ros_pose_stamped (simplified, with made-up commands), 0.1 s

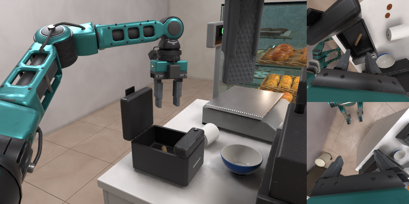R 346 20 418, 0 0 -100, 0 100 0, 94. L 405 515 216, -6 -8 -99, 99 11 -7, 46. Camera 220 -125 472, 20 91 -36, 97 -23 -3
right_pose: {position: {x: 0.3458, y: 0.0197, z: 0.4175}, orientation: {x: 0.000, y: 1.000, z: 0.001, w: 0.001}}
right_gripper: {position: 0.0940}
left_pose: {position: {x: 0.4051, y: 0.5150, z: 0.2164}, orientation: {x: 0.667, y: 0.743, z: -0.052, w: 0.005}}
left_gripper: {position: 0.0460}

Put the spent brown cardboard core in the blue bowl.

right_pose: {position: {x: 0.3460, y: 0.0197, z: 0.4175}, orientation: {x: 0.000, y: 1.000, z: 0.001, w: 0.000}}
left_pose: {position: {x: 0.4079, y: 0.5204, z: 0.1964}, orientation: {x: 0.720, y: 0.692, z: -0.055, w: 0.006}}
left_gripper: {position: 0.0420}
